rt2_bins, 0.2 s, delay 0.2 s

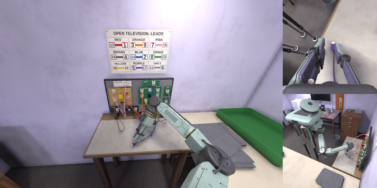R 646 3 62, -41 52 -75, 89 41 -19, 22. Base. Head -3 27. Camera 247 -5 559, 89 -5 -45, -5 -100 0

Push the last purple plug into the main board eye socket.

0 127 132 114 127 129 131 208 128 128 128 128 128
